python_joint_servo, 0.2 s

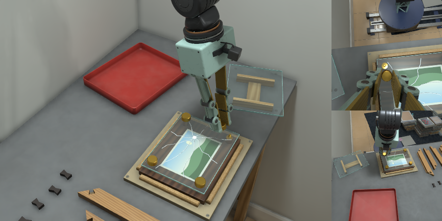R joints 16 46 102 -5 48 2, 688 -218 95, -28 1 -96, 23 97 -6, 24. Torso joints 168. Camera 455 507 808, 35 -65 -68, -87 -49 2
arm.servo_j([0.287, 0.805, 1.777, -0.091, 0.843, 0.028])
arm.gripper.move(0.024)
torso.move(0.168)

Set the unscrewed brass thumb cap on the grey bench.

arm.servo_j([0.274, 0.810, 1.727, -0.067, 0.842, 0.229])
arm.gripper.move(0.000)
